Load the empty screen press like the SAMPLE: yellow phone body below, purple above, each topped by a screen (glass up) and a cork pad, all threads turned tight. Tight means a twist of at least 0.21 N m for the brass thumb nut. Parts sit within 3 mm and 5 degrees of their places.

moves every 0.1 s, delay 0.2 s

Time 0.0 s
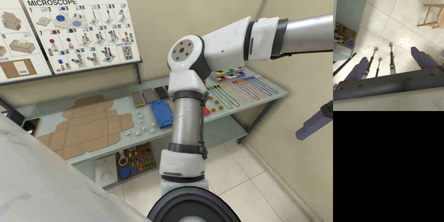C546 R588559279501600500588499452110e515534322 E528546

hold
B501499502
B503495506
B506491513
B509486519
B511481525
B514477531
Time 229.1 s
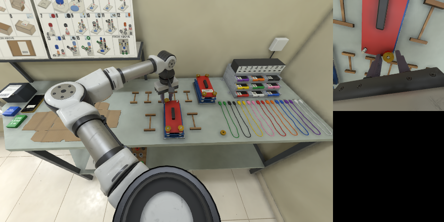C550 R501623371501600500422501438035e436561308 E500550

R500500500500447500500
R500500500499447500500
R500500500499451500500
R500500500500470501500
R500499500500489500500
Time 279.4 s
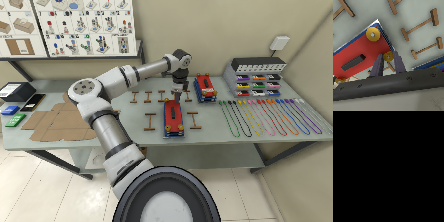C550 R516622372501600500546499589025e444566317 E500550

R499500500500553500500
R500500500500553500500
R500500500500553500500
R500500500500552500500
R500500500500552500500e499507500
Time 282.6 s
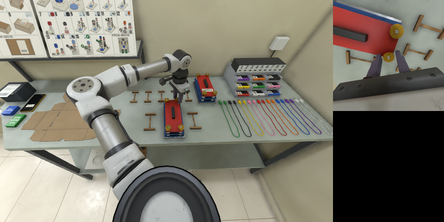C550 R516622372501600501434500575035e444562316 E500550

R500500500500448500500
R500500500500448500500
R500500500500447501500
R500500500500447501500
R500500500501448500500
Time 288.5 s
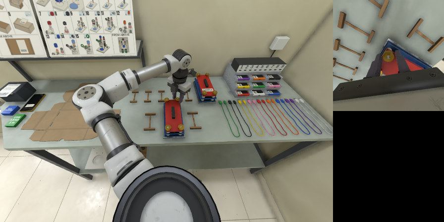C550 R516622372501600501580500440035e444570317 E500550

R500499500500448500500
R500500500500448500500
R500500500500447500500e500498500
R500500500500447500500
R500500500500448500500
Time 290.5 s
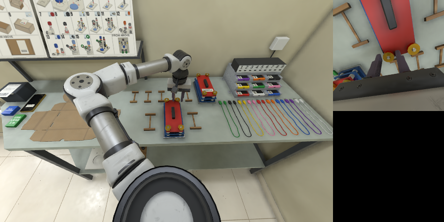C550 R516622372501600501400501500035e444559316 E500550

R500500500500500500480
hold
hold
hold
hold
hold
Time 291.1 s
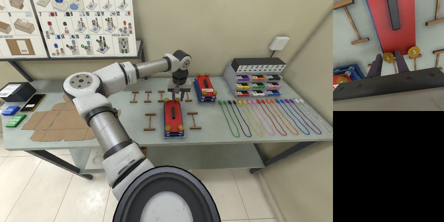C550 R516622372501600501400501499026e444559316 E500550

R500500500500504500500
R500500500500523500500
R500500500500543500500
R500500500500552500500
R500500500500553500500e500510502
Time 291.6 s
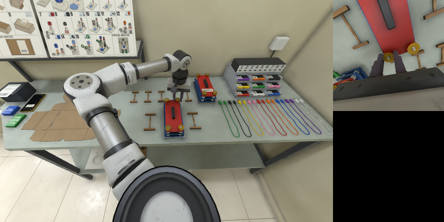C550 R516622372501600501405500531025e444561316 E500550

R500500500500554500500
R500500500500554500500
R500500500500554500500
R500500500500554500500
R500500500500554500500
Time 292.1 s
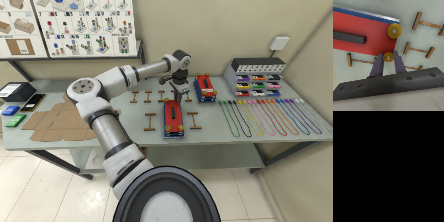C550 R516622372501600501475500597025e444565316 E500550

R500500500500554500500
R500500499500554500500
R500500499500554500500
R500500499500554500500
R500500499500554500500
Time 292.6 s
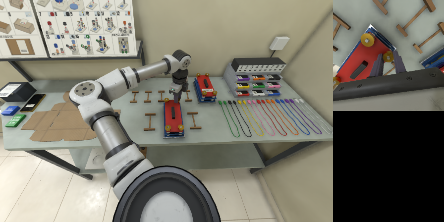C550 R516622372501600501569499573025e444567317 E500550

R500500499500554500500
R500500499500552500500e499507500
R500500499500542500500
R500500499500530500500
R500499499500524500500
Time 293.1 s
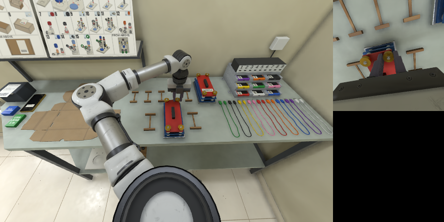C550 R516623372501600501599500488025e444570317 E500550

R500499499500522500500
R500499499500514500500
hold
hold
R500499499500506500500
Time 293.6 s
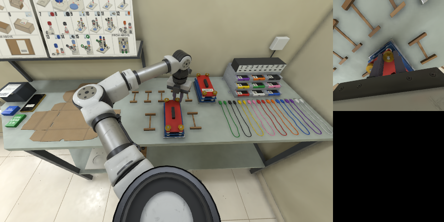C550 R516623372501600501591500459025e444571317 E500550

R500499499500511500500
R500499499500509500500
hold
hold
R500499499500501500510
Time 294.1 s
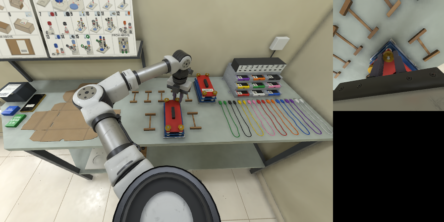C550 R516623372501600501587500450025e444571317 E500550

R500499499500501500509
hold
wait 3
R500499500
R500489500
R499476499500500500536
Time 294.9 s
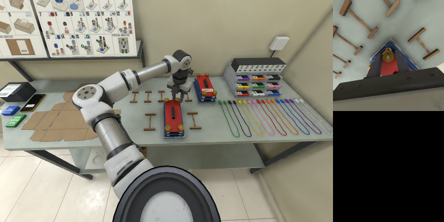C550 R516622372501600501586500449034e444571317 E500550

R498465490
R497459480
R496461471
R496466467
R497475471
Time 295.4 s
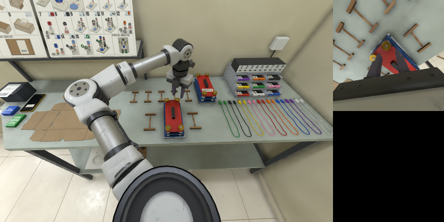C550 R515606366501600501586500449045e441562313 E500550

R497483479e493486489
R498491490e497488493
R500497497
hold
hold
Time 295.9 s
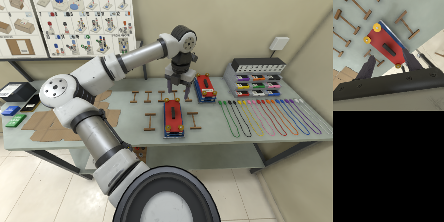C550 R514596354501600501586500449070e437555308 E500550

hold
hold
hold
hold
hold
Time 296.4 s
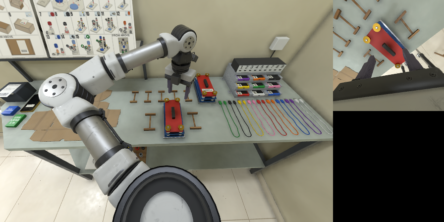C550 R514596354501600501586500449070e437556308 E500550

hold
hold
hold
hold
hold
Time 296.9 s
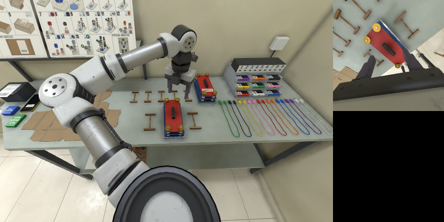C550 R514596354501600501586500449070e437556308 E500550

done
